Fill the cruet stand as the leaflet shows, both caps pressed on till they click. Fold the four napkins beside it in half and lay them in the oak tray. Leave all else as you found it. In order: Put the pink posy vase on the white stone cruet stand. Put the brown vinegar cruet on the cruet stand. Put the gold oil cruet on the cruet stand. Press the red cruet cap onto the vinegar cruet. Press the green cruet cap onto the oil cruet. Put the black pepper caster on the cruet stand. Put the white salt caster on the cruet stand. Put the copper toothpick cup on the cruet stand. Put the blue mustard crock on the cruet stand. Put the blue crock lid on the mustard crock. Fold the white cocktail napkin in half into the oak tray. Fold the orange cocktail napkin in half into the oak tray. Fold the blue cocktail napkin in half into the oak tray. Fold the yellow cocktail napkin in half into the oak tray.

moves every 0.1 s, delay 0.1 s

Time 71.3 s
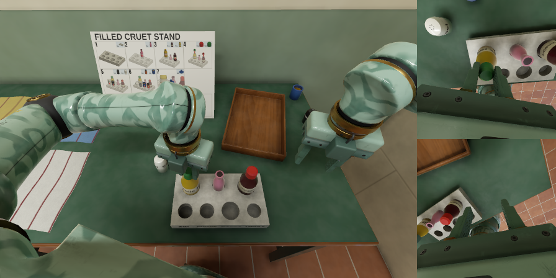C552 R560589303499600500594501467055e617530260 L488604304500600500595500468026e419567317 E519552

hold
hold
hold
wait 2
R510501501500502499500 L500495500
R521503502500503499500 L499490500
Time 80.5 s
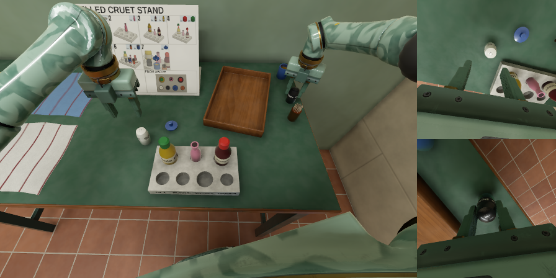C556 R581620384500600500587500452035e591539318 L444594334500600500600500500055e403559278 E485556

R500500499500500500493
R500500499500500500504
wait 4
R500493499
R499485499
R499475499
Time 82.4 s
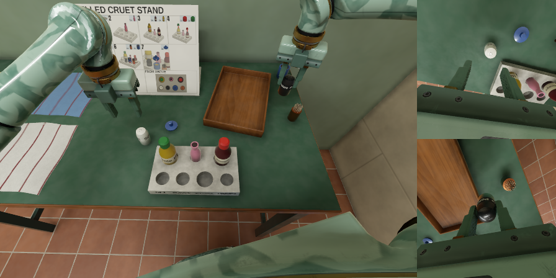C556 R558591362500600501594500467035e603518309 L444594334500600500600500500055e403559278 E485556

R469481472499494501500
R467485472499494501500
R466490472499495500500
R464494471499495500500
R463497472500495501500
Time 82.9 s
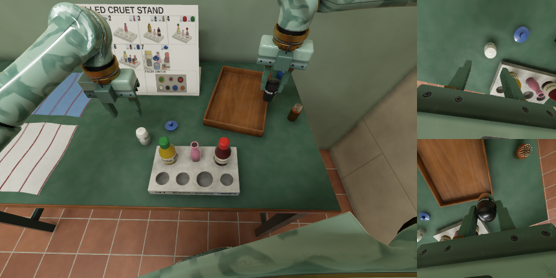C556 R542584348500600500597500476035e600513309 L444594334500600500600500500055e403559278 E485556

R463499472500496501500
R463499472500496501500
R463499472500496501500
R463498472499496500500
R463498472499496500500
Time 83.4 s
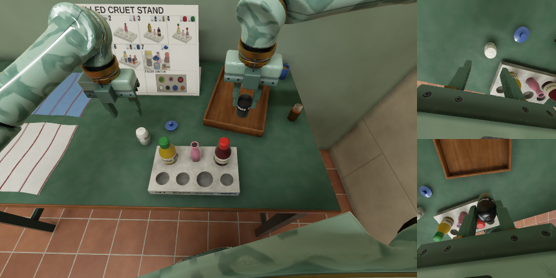C556 R521584333500600501599500484035e590511314 L444594334500600500600500500055e403559278 E485556

R463499471500495501500
R464499472500495501500
R464498472500496501500
R464499472500496501500
R467501472499496501500e466497503
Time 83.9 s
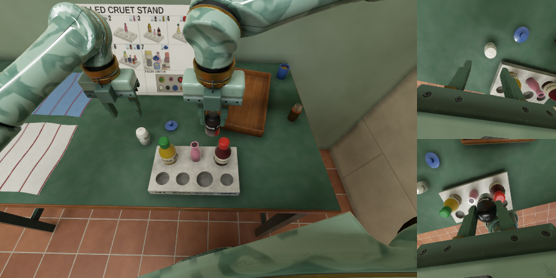C556 R501583318500600501600500492035e572510319 L444594334500600500600500500055e403559278 E485556

R471503472499497501500e467500502
R474505472500498500500
R476508474500498500500
R480512477
R487518485500499501500
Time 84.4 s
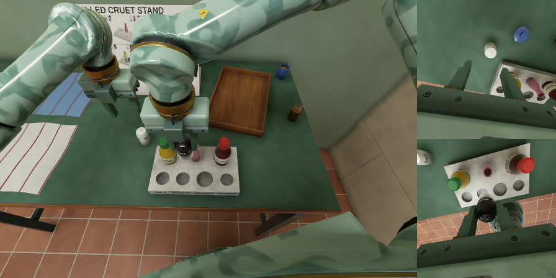C556 R485588302501600500600499497035e551511321 L444594335500600500600500500055e404559278 E485556

R495524493
R499528498
R500529499
R500529499
R500528499
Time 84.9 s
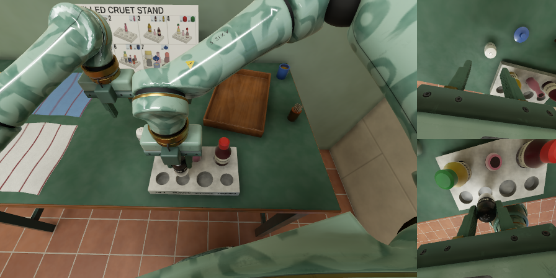C556 R483602300500600500600500498035e546519322 L444594334500600500600500500055e403559278 E485556

R501522499
R501515499
R500507499
R500501500
hold
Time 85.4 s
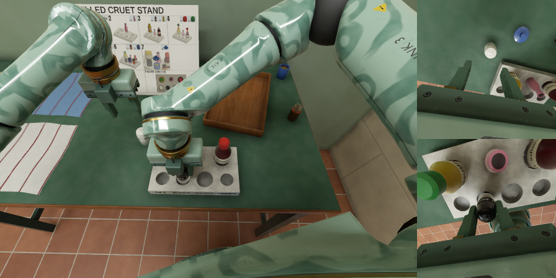C556 R484611300500600500600500498035e544526323 L444594334500600500600500500055e403559278 E485556

hold
R499500500
R499501500
R499503499
R498504499
R499504499
R500504499
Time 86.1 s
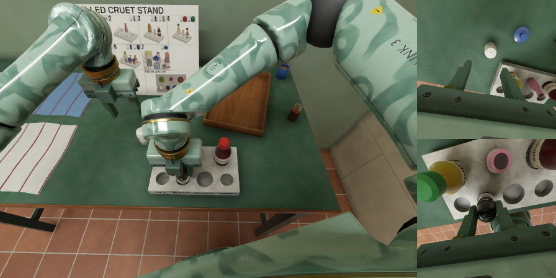C556 R483613300500600500600500498035e543527323 L444594334500600500600500500055e403559278 E485556

R500503500
R500502500
hold
hold
hold
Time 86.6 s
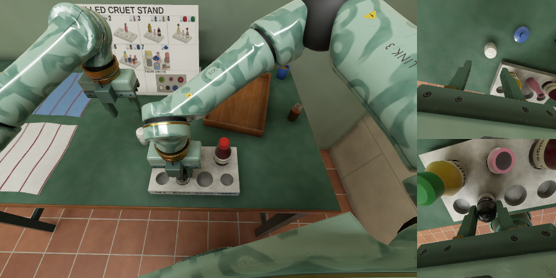C556 R483614301500600500600500498035e543528323 L444594334500600500600500500055e403559278 E485556

R500501500
R500504500
R500506499
R500507499
R501506499
R501504499
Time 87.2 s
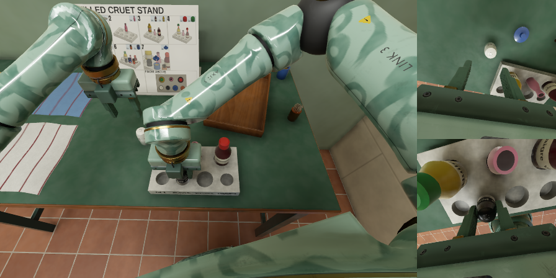C556 R483617301500600500600500498035e542530323 L444594334500600500600500500055e403559278 E485556

hold
hold
R500501500500499500511
hold
hold
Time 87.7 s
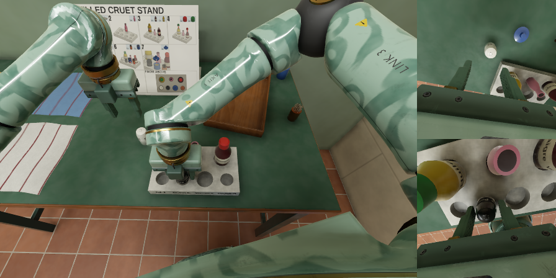C556 R483618301500600500600500499046e542531323 L444594334500600500600500500055e403559278 E485556

R500499499
hold
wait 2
R500491500
R500481500
R500471500
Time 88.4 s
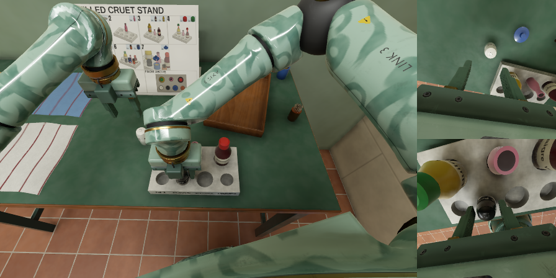C556 R483615300500600500600500499046e543530323 L444594334500600500600500500055e403559278 E485556

R500464500
R501462500
R501463500
R500469500
R499478500
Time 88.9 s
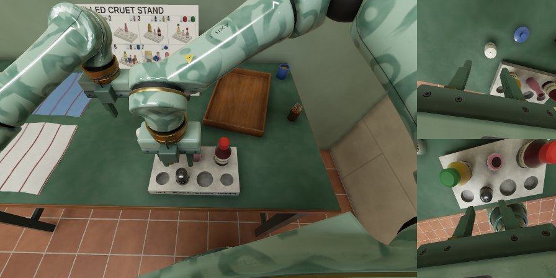C556 R483596301500600501600500499046e546517322 L444594335500600500600500500055e403559278 E485556

R500489500
hold
hold
R500500499500501500500
hold
R504499502500501500503 L500500500
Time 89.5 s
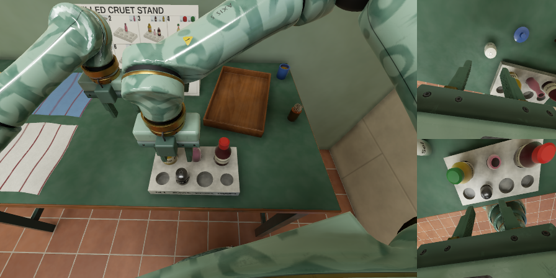C556 R483592300500600500600500498046e547514321 L444594334500600500600500500055e403559278 E485556

R512498508 L501502500
R522497515500503500500 L502505500
R531496520500505500500 L503507500
R537496524500505500503 L503509501500501500500
R538496525500505500500 L503511501
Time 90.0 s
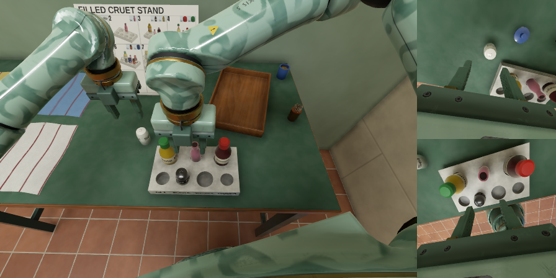C556 R492591307500600500600500493049e558513321 L445596335500600500600500500055e404561278 E485556

R538495525500506499500 L503512501500501500500
R538495525500506499500 L503512501
R537497524500505499500 L502511501
R538498525501505499500 L503511501500501500500
R538499524501505499503 L502511501
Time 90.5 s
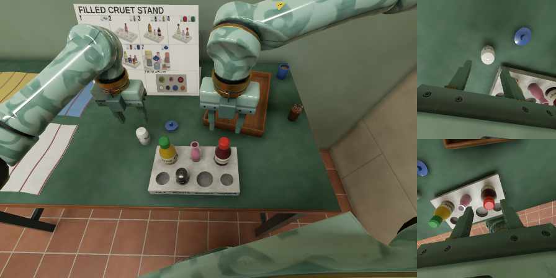C556 R515589322500600500598500482052e585512316 L446604336500600500600500499055e407566277 E485556

R539501523500505499500 L501510500
R539503523500506499500 L501510499e504511497
R539503523501506499500 L500509500
R539503523501505500500 L500509500
R539503522500505500500 L500509499
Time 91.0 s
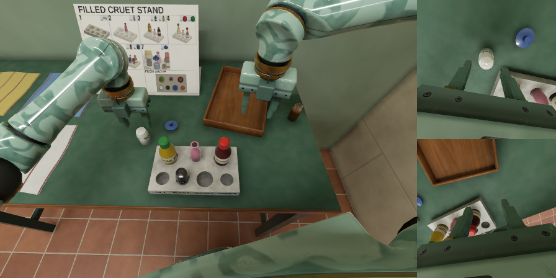C556 R536589335500600500596501472055e602515309 L447609336500600500600500498055e409570276 E485556

R539503523500505499500 L500509499500500500497
R539503523500505499500e519510488 L500509500
R539503523501505499500e517512489 L500509500
R539503523501505499500 L500509499
R537504522500505499500 L500509499
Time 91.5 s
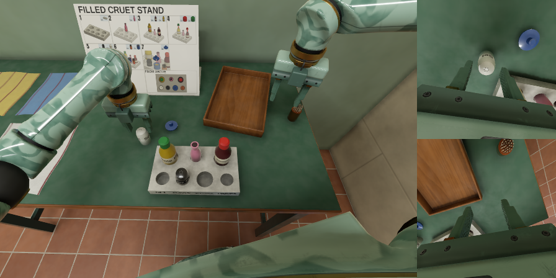C556 R556592346499600500593501464055e611519303 L447614336500600499600500498052e410573275 E485556

R535506521500505499500e508511495 L500509500e501503499
R530511519500504499500 L500508500e502506497
R525516517501503500500 L500507499
R518516513501503500500 L500506499
R512513509 L500505500
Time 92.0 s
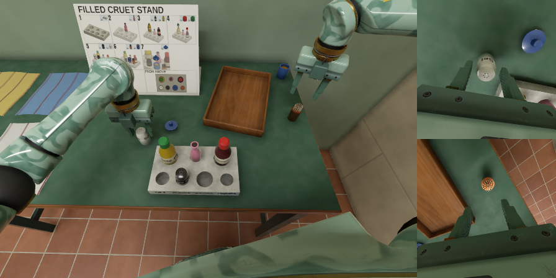C556 R574597358499600500590500457055e614524301 L447619336500600499600500498052e411576274 E485556

R507508506
hold
L500499499
hold
hold
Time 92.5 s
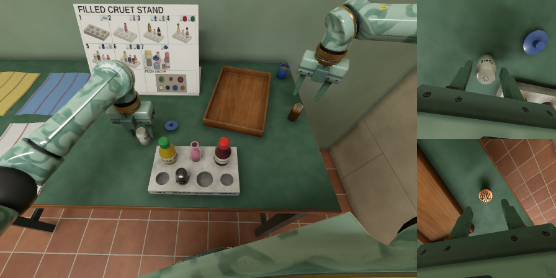C556 R578601361500600500589500455055e614526302 L447620336500600500600500498052e412576274 E485556

L500500500501500500493
R500499499500501500500
R500499499 L500499499500500500493
hold
L500500500500500500493
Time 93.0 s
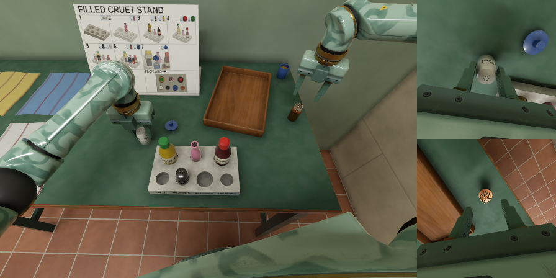C556 R577601360500600500589500454055e614526302 L447621336500600500600500498038e412577273 E485556

hold
L500500500500500500493
hold
hold
L500500500500500500504
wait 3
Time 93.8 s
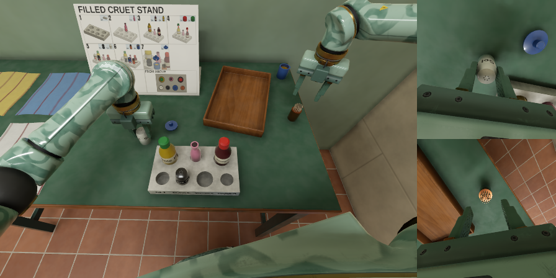C556 R577601361500600500589500454055e614526302 L447620336500600500600500498034e412576274 E485556

hold
L500494499
L500486499
L500478499
L500472498
L500474489
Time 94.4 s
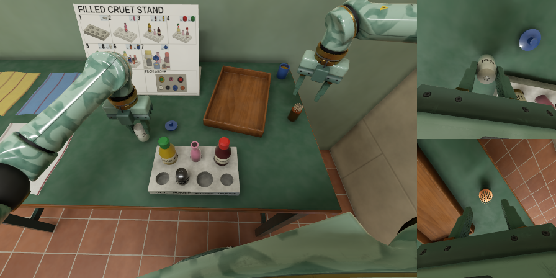C556 R577601360500600500589500454055e614526302 L447613336500600500600500498034e410574275 E485556

L501479478
L501485467
L502488460e476495486
L503490458
L504491458
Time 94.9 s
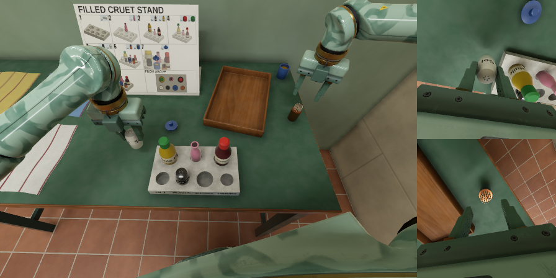C556 R577601361500600500589500454055e614526302 L448604320500600501600500498034e400568271 E485556

L510494462
L516496468
L522498474e503499504
L526500479
L527502487
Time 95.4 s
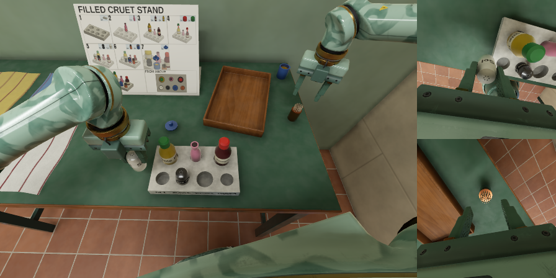C556 R577601360500600500589500454055e614526302 L456602303500600500600500498034e394564268 E485556

L526504494
L522507498
L517508499
L511511499e510514499
L504513499
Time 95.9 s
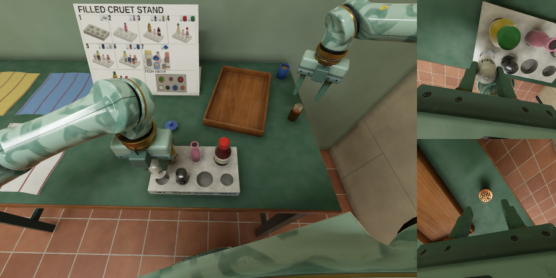C556 R577601360500600500589500454055e614526302 L468605300500600500600500498034e402566274 E485556

L501511499
L500507499
L500503500
hold
hold
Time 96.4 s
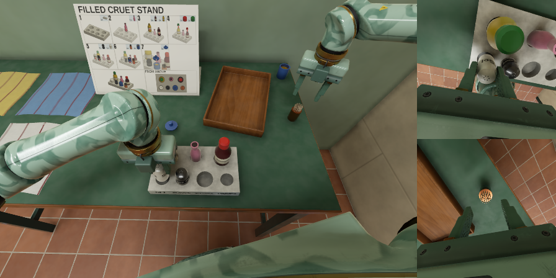C556 R577601361500600500589500454055e614526302 L468610300500600500600500498034e404571272 E485556

hold
L500500499
L499501499
L498502498
L499503498
L499503498
L499503498
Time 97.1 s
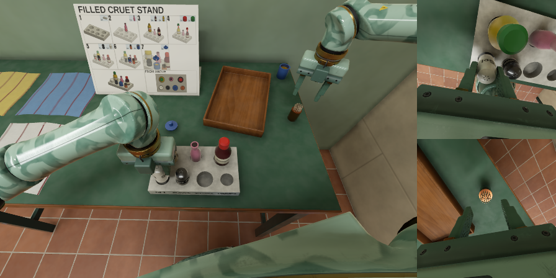C556 R577601361500600500589500454055e614526302 L468611300500600500600500498034e403573271 E485556

L499504499
L500504500
L500502500
L500501499
hold
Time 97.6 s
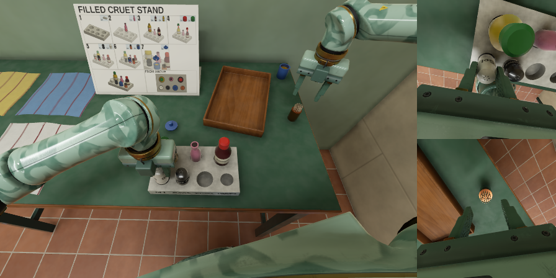C556 R577601361500600500589500454055e614526302 L467613300500600500600500498034e403574270 E485556

hold
hold
L500501500
L500502500
L500504499
L500505499
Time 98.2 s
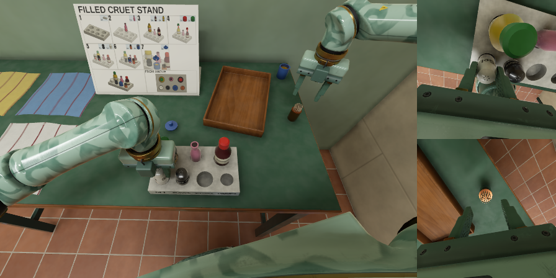C556 R577601361500600500589500454055e614526302 L467614300500600500600500498034e403575270 E485556

L500506500
L500506500
L500505499
L500502499
hold
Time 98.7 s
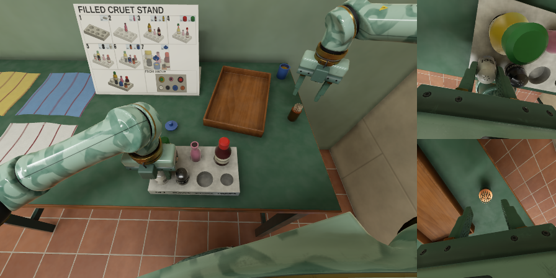C556 R577601361500600500589500454055e614526302 L467618299500600500600500498034e404577268 E485556

L500500500
hold
hold
L500499499500500500510
L500499499500500500507
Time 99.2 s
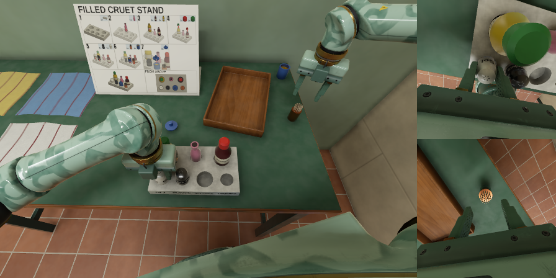C556 R577601361500600500589500454055e614526302 L467618299500600500600500498034e404577268 E485556

hold
L500500500
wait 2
L500492499e500498501
L500484499
L500475500
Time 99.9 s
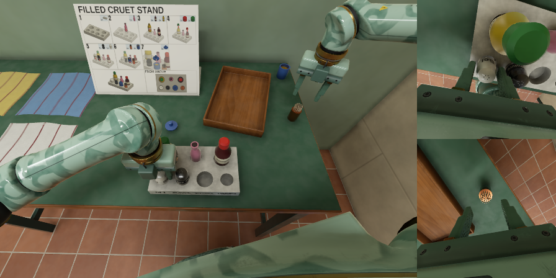C556 R577601361500600500589500454055e614526302 L467616299500600500600500498041e404576269 E485556

L500468500
L500464500
L499465501e496471513
L494470507e496478508
L489477515
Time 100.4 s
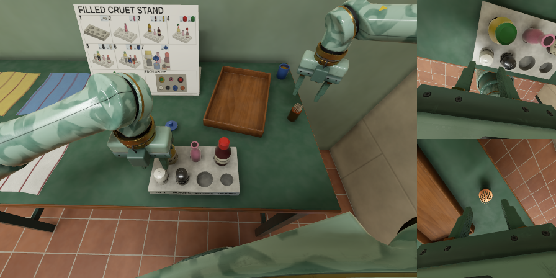C556 R577601361500600500589500454055e614526302 L467600300500600500600500498041e401562275 E485556

L482486524
L477491530
L475494533e497500498
L474495534e499502499
L474495534e501500501
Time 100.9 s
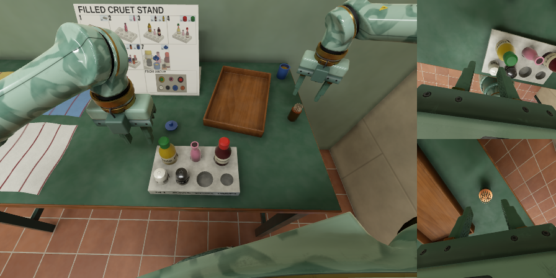C556 R577601361500600500589500454055e614526302 L457592313500600499600500498041e399557276 E485556

L475494533e503499502
L480495527
L487497518
L494498509
L498499502
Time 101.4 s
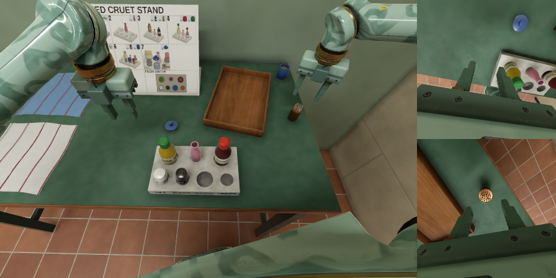C556 R577601361500600500589500454055e614526302 L445589329500600499600500498041e400556277 E485556

hold
hold
R499504500
R499509500500500500497
R498515499
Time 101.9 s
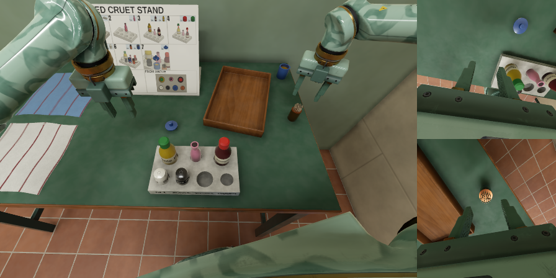C556 R577602361500600500589500454055e613527302 L445589330500600500600500498041e400556277 E485556

R498519499
R499521499
R499522499
R500522499
R500520499
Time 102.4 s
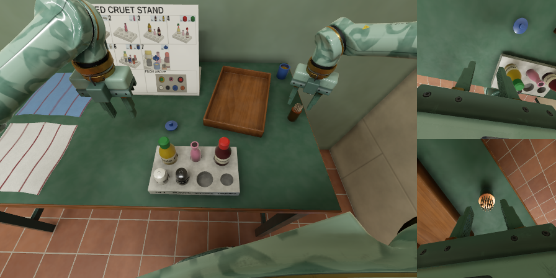C556 R576614360500600500589500454052e611532304 L445589330500600500600500498041e400556277 E485556

R500516499
R500511499
R500505500
hold
hold
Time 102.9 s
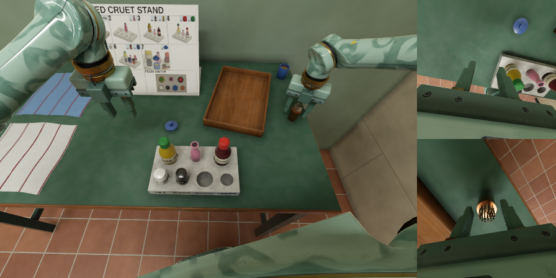C556 R577620361500600500589500454052e610534305 L445589330500600500600500498041e400556277 E485556

R500499499500499500495
hold
R500500499500500500500
R500500500500500500495
hold
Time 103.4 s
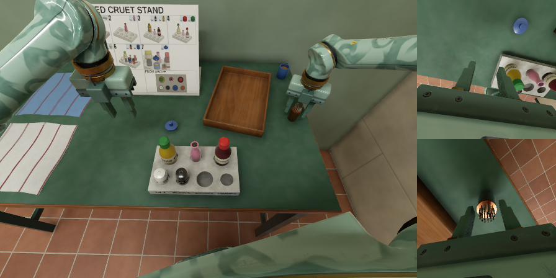C556 R577620360500600500589500455042e610534305 L445589330500600500600500498041e400556277 E485556

R500499500500500500495
R500499499
R500499499500500500495
hold
R500499500500500500495
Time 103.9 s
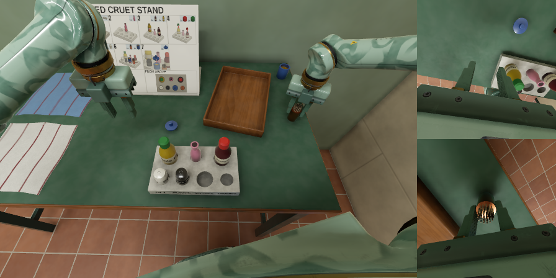C556 R577620361500600500589500455033e610534305 L445589330500600500600500498041e400556277 E485556

hold
R500499499500500500495
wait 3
R500493500
R499485500
R498477498
R496471495
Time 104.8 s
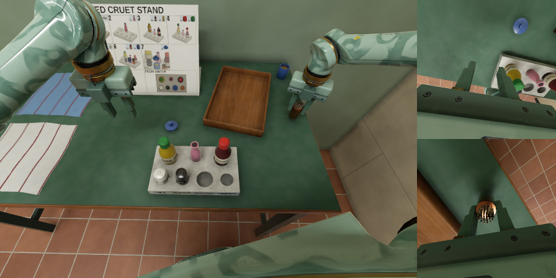C556 R576614360500600500589500455033e612532304 L445589330500600500600500498041e400556277 E485556

R490473487500497500500
R483476478500495500500
R478478472500494500500
R475479470500494500500
R474479469500494500500
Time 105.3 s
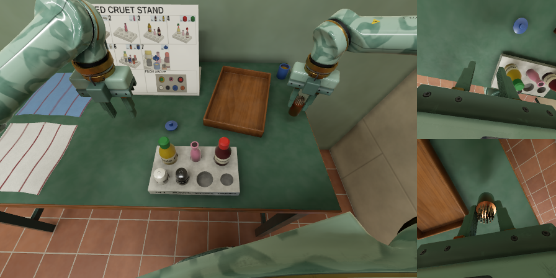C556 R568602350500600501592500462033e615527300 L445589330500600500600500498041e400556277 E485556

R474479468499494500500
R474479468499493501500e499490500
R474479468499493501500e496488500
R473481468499493500500
R471484469499493500500
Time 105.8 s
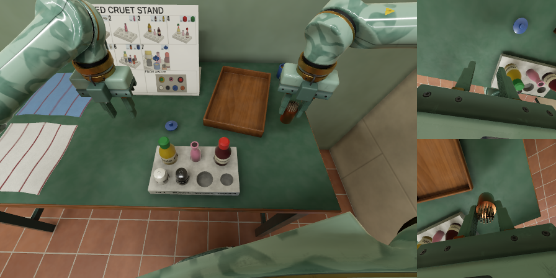C556 R554591333500600501597500474033e616522299 L445589330500600500600500498041e400556277 E485556

R469489470499494501500
R467494469500494501500
R466497469500493501500
R465497470499493501500
R464497470499494501500
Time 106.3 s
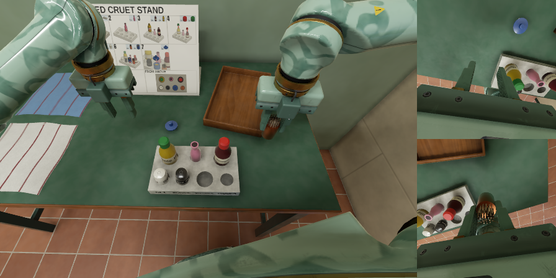C556 R536587316500600501599500487033e608518305 L445589330500600500600500498041e400556277 E485556

R465498470499494501500
R467500473499495501500
R470504477499496501500
R473509481499496501500
R477513486500497501500
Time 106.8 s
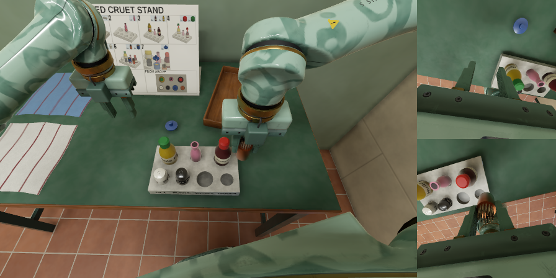C556 R519587302500600500600500496033e589516316 L445589330500600500600500498041e400556277 E485556

R486519491e479509509
R494524495e487511506
R498526497
R500526499
R500526499
